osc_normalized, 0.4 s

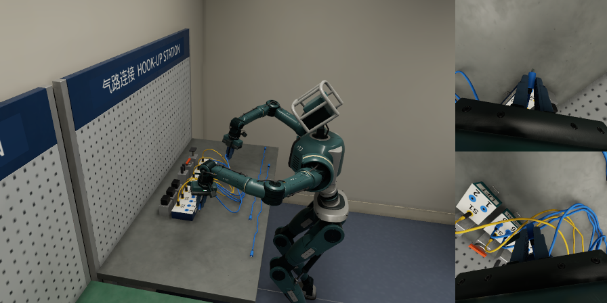R 514 -134 166, 20 4 -98, -89 42 -16, 11. L 546 382 167, 21 -7 -98, 89 43 16, 12. Base. Camera 183 1665 1101, 17 -88 -44, -98 -20 3

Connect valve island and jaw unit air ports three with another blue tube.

[0.345, 0.200, 0.104, 0.375, -0.162, -0.154, 1.00, 0.256, -0.487, 0.095, -0.383, -0.150, 0.178, 1.00, 0.000, 0.000, 0.000]
